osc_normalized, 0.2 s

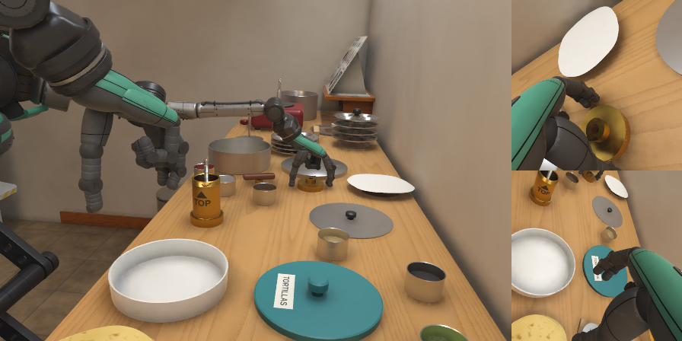R 528 -248 224, -1 -1 -100, 52 86 -1, 80, tips 15 -1 124, 24 95 125, 6 95 125, -10 40 66, -21 39 59. L 741 391 18, 0 -1 -100, -96 -26 0, 89, tips 15 6 124, 24 -99 125, 6 -99 125, -10 -40 66, -21 -39 59. Base. Camera 712 -647 384, -11 94 -31, 99 12 2

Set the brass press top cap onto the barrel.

[0.000, 0.000, 0.000, 0.000, 0.000, 0.000, -0.68, 0.000, 0.000, 0.000, 0.000, 0.000, 0.000, 0.000, 0.000, 0.000, 0.000, 0.000, 0.000, 0.000, 0.000, 0.000, 0.004, 0.003, -0.005, 0.000, 0.000, 0.000, -0.88, 0.000, 0.000, 0.000, 0.000, 0.000, 0.000, 0.000, 0.000, 0.000, 0.000, 0.000, 0.000, 0.000, 0.000, 0.000, 0.000, 0.000, 0.000]
